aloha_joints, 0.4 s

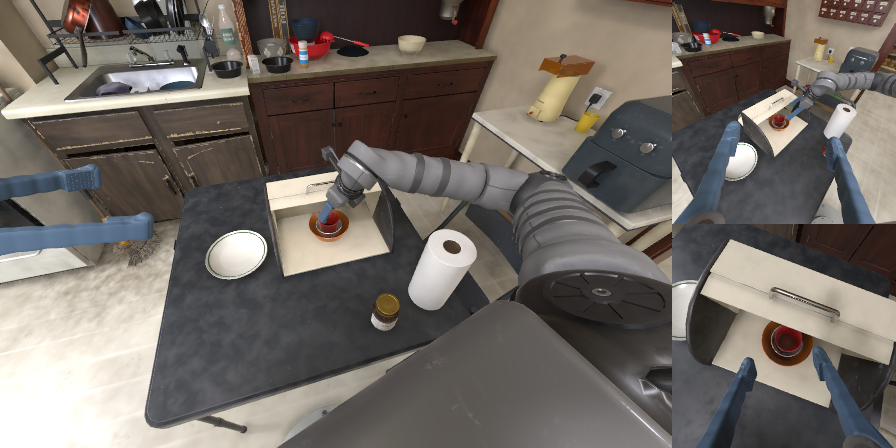R joints 54 60 -60 120 -161 97 9, 555 -293 918, 50 -2 -87, 25 -95 17, 84. L joints 62 61 -35 136 -103 68 -15, 432 89 1210, 37 -81 -45, -92 -39 -5, 124. Camera 89 -38 1426, 59 -33 -74, -49 -87 0
[1.084, 1.058, -0.606, 2.371, -1.792, 1.187, -0.256, 1.00, 0.941, 1.039, -1.055, 2.102, -2.806, 1.686, 0.163, 0.67]

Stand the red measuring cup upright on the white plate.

[1.085, 1.058, -0.607, 2.371, -1.793, 1.187, -0.256, 1.00, 1.056, 1.025, -1.325, 2.077, -2.896, 1.602, 0.678, 0.75]
